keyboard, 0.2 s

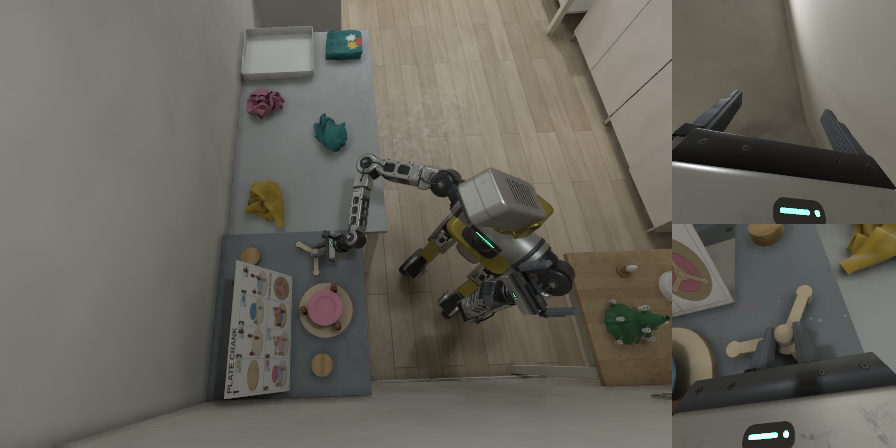R -118 1331 415, -76 65 -2, -3 0 100, 25. L 487 792 156, 35 -93 -11, 48 28 -83, 110. Base. Camera 2233, -2 93 37, 100 3 0

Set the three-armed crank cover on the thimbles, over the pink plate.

R> d1 r25 s5 q1 x25
